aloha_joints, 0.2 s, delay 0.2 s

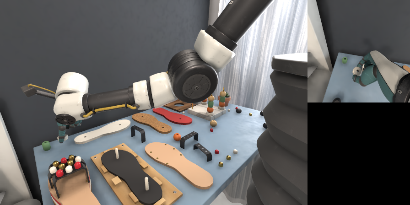R joints 23 21 58 -15 -57 88, 533 -515 62, 31 5 -95, 15 -99 0, 16, tips 15 24 124, 15 65 125, 6 44 68, -10 41 60, -21 40 54. Torso joints 439. Base. Camera 317 37 346, -19 -92 -33, -98 21 -4
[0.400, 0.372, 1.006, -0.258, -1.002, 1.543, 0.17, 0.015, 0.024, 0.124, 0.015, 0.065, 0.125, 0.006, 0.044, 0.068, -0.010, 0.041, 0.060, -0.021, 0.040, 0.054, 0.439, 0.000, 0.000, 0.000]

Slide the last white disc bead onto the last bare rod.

[0.399, 0.373, 1.008, -0.257, -1.002, 1.543, 0.01, 0.015, 0.029, 0.123, 0.016, 0.061, 0.124, 0.006, 0.044, 0.068, -0.010, 0.041, 0.060, -0.021, 0.041, 0.054, 0.439, 0.000, -0.001, -0.174]
